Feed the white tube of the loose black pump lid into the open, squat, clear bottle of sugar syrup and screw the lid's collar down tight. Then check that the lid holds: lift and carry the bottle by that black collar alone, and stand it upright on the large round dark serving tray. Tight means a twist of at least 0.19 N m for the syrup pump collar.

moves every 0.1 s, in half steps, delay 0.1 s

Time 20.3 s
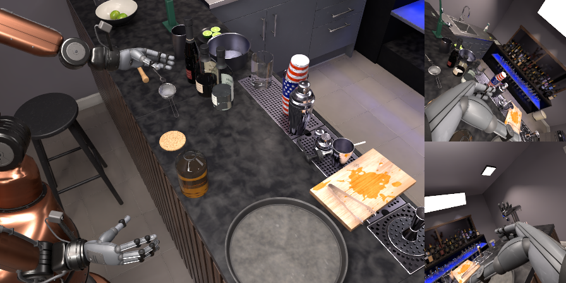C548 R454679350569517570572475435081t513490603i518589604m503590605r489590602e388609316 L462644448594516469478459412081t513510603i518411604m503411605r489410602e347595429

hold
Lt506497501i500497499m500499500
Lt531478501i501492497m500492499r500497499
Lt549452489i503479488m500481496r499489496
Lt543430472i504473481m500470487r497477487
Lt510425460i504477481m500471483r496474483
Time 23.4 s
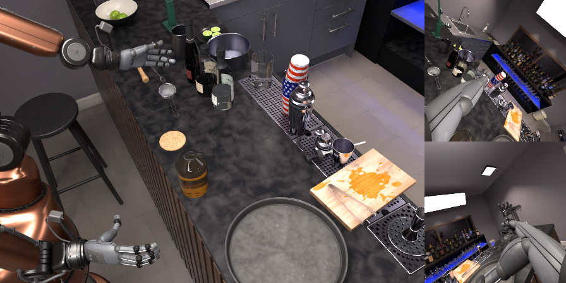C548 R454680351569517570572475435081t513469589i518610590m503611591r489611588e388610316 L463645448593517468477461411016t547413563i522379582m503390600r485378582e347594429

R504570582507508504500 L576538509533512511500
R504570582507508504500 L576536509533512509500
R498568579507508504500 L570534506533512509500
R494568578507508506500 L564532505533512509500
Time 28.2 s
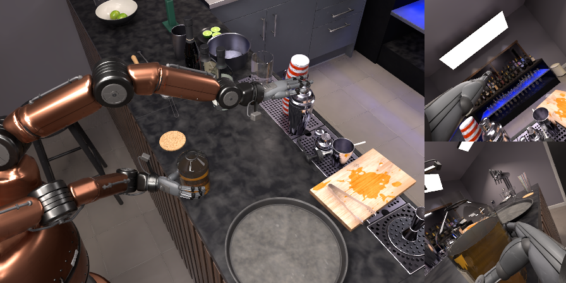C548 R473747435580517557558500419081t513469589i518599599m503599600r489600597e393695378 L550689456561579503429556457016t547413563i522379582m503390600r485378582e434642428

Ri500494503m500495503r500494503
Ri500494503m500495503r500495503
Ri500494503m500495503r500494503
Rm500495502r500495502
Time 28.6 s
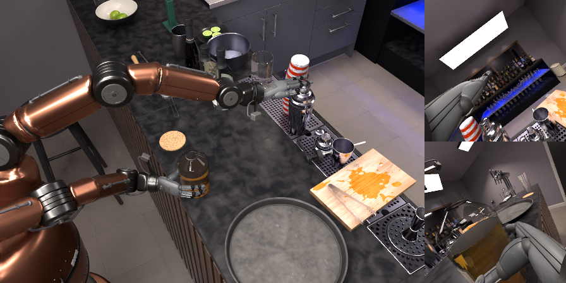C548 R473747435580517557558500419081t513469589i518592602m503593603r490593601e393695378 L550689456561579503429556457016t547413563i522379582m503390600r485378582e434642428

Ri500500501m500495501r500494501
Ri500501499m500495501r500495500
Rm500494500r500495500
Rm500494500r500501500
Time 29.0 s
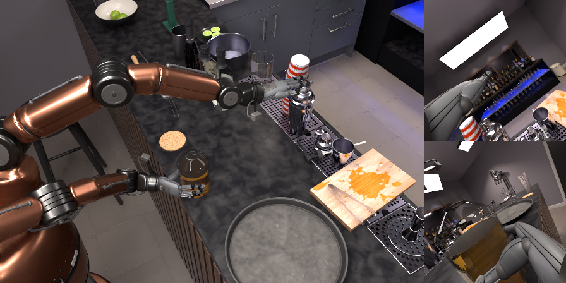C548 R473747435580516557558500419081t513468589i518592603m503587605r490586602e393695378 L550689456561579503429556457016t547413563i522379582m503390600r485378582e434642428

Rt500501501i500498501m500499500r500499500
Rt500506504i500493503m500499501
Rt500511507i500489503m500496501
Rt500514509i500487504m500493501r500497501
Ri500489503r500496501
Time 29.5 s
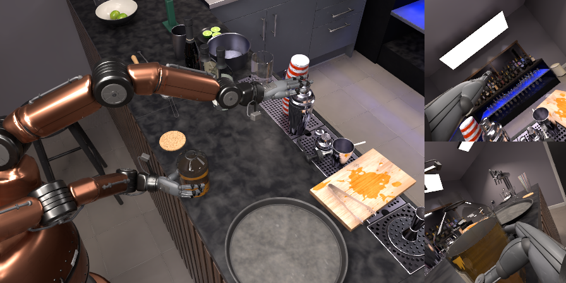C548 R473747435580517557558500419081t513471591i518588604m503586605r490586602e393695378 L550689456561579503429556457016t547413563i522379582m503390600r485378582e434642428

Rm500492500r500495501
Rt498510504i500484502m500488499r500496501
Ri499483503r500496501
R502500498t498507503r500495501
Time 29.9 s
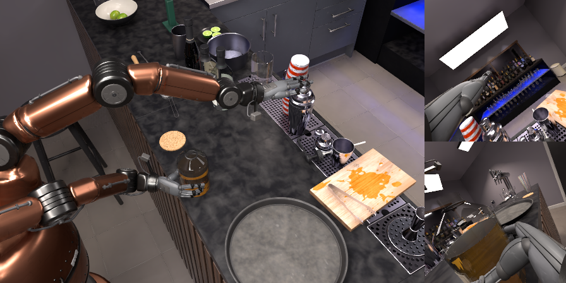C548 R473747435580516557558500419081t514480598i518586605m503584605r490584603e393695378 L550689456561579503429556457016t547413563i522379582m503390600r485378582e434642428

R511500486500502502500t497506502i500487502m500488500
R522498470
R530498461500504500500t495505502
R531500459
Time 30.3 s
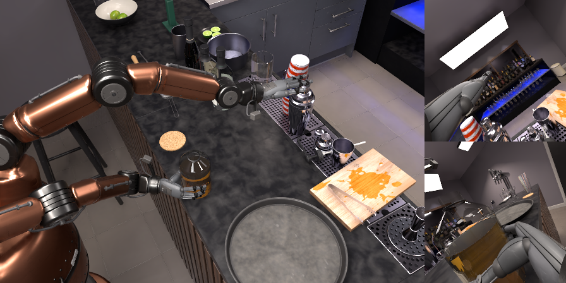C548 R475747432580517557558500419081t516480598i518584605m503582605r489583603e394694376 L550689457561579503429556457016t547413563i522379582m503390600r485378582e434642428

R531498457500506500500
R533498456t492507502i500489502m501490500
R533500458500506500500
R531500457
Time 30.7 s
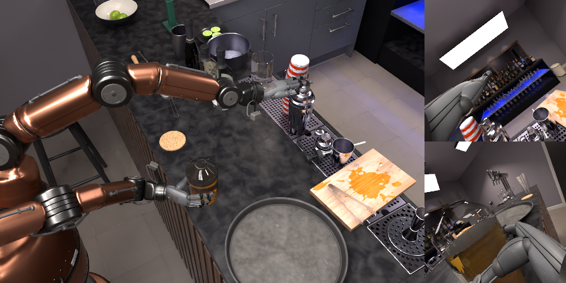C548 R481747425582517555556500417081t516479598i518583606m503582606r489582603e398693372 L550689456561579503429556457016t547413563i522379582m503390600r485378582e434642428

R531500457500506500500
R531498457
R526498462500504500500
R522500470500504500500
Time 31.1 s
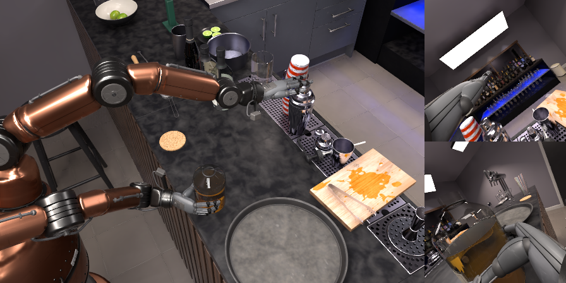C548 R487747417583517553554500416081t516479598i518583606m504582606r489582603e401693368 L550689457561579503429556457016t547413563i522379582m503390600r485378582e434642428

R517500477r501496500
R512500482498504500500
R509500487
hold
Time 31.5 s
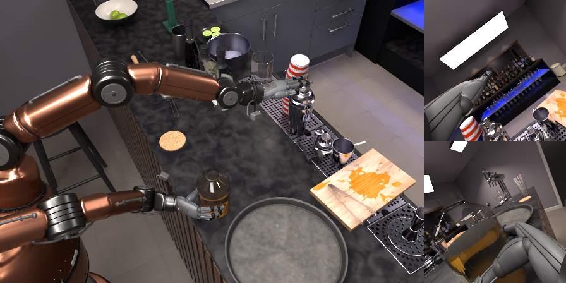C548 R490747414584517552553500415081t513479598i518584606m504582606r490583603e402693366 L550689456561579503429556457016t547413563i522379582m503390600r485378582e434642428

R501498496
hold
Rt496506502i500491501m500491500r500496501 L500500498
Rt498501501i500497501m500497500r500499500
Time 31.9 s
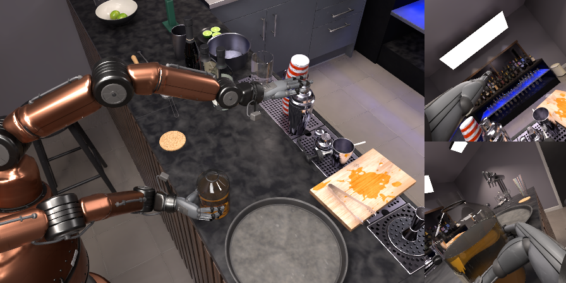C548 R489747414584517552553499415081t513479598i518584606m504583606r490583603e402693366 L550689456561579503429556457016t547413563i522379582m503390600r485378582e434642428

Rt500499499i500501500m500501500r500501500
Rt499497498i500503500m500503500r500503500
Rt501496497i500503499m500505500r500504500
Rt497491491i500519487m500522488r500523487
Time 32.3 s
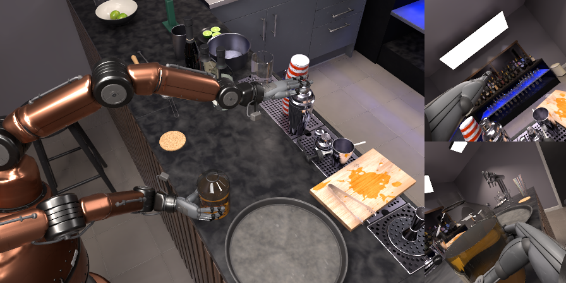C548 R490747413584517552553500415081t514476596i518588605m504586606r490586603e402693366 L550689456561579503429556457016t547413563i522379582m503390600r485378582e434642428

Rt498491488i499526480m500523486r500524485 L500498500
Rt498494490i499521484m500517489r500519488
Ri500508494m499509494r499508494
Rt501498496m499504497
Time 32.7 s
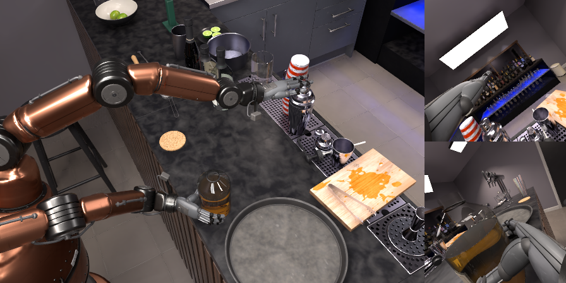C548 R490747413584517552552500415081t511469588i518612588m504608593r490609589e402693366 L550689456561579503429556457016t547413563i522379582m503390600r485378582e434642428

hold
Rt503497496i500499501
Rt504497496
hold
Rt504497496
R496498499t503497497
R477494491t503497497
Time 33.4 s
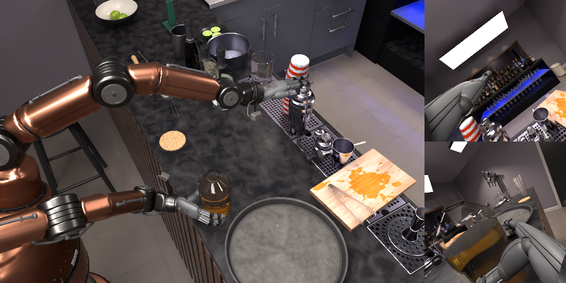C548 R490747413584517552552500415081t513469588i518610590m503611591r489611588e402693366 L550689456561579503429556457016t547413563i522379582m503390600r485378582e434642428

R456490483t500499500
R448488475t498500501
R447490469500498500500
R458490465502490498500
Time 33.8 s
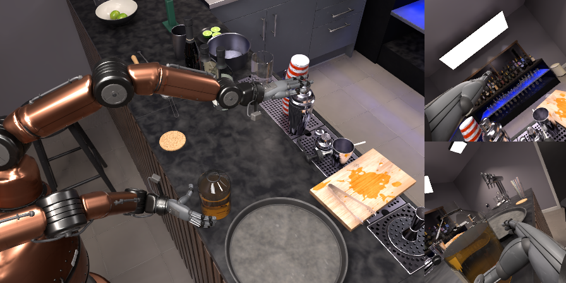C548 R482746410584517552553500415081t514468589i518610590m503611591r489611588e406684364 L550689456561579503429556457016t547413563i522379582m503390600r485378582e434642428

R469490461502480498500
R482490458502472498500
R490490457503466496500e518460463
R494492458503466496500e516468462
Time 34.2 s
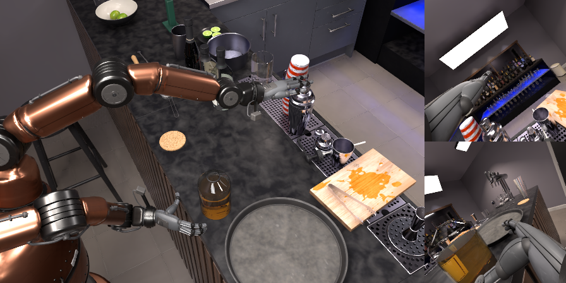C548 R475743402576515563564500423081t513468589i518610590m503611591r489611588e411674356 L550689456561579503429556457016t547413563i522379582m503390600r485378582e434642428

R495492464500468498500
R496496471500476498500
R496498481502484500500
R498496491500492500500
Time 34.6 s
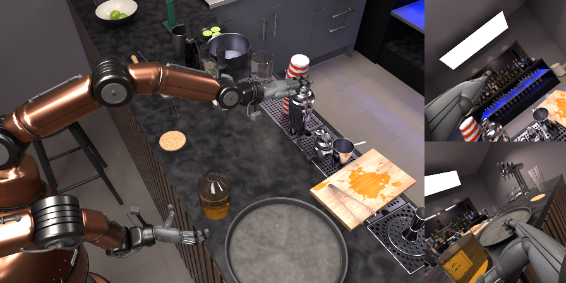C548 R473742394560513579580500440081t513468589i518610590m503611591r489611588e414669348 L550689456561579503429556457016t547413563i522379582m503390600r485378582e435642428

hold
hold
hold
Re500502500 Le498504500
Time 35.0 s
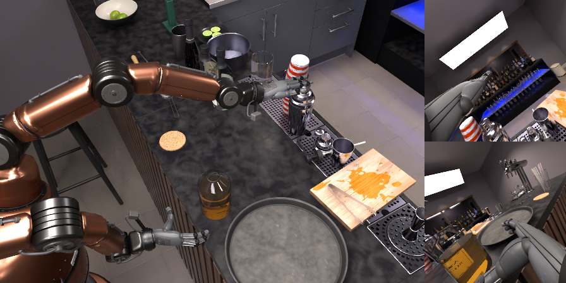C548 R473742393557513581582500443081t513468589i518610590m503611591r489611588e414668347 L550689456561579503429556457016t547413563i522379582m503390600r485378582e435642428

L500500500
R500498500 L498504500
Re500500500 L498506500e500506500
L500512500e500514500
